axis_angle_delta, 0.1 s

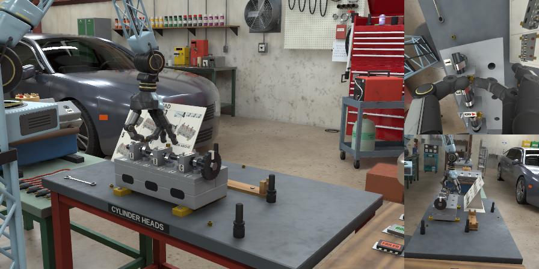R 471 -228 178, -8 5 -100, 86 -49 -9, 7, tips 0 -17 157, 30 95 176, 0 13 160, -30 106 171. Camera -809 -1011 524, 89 39 -21, 40 -92 0

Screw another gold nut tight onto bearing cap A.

position: 0.0 -0.1 -0.2; rotation: 0.00 0.00 -1.00 9.0; gripper: 0.0; thumb: 0.0 2.2 -1.5; index: 0.0 -0.1 0.0; middle: 0.0 -3.7 -3.0; ring: 0.0 0.0 0.0
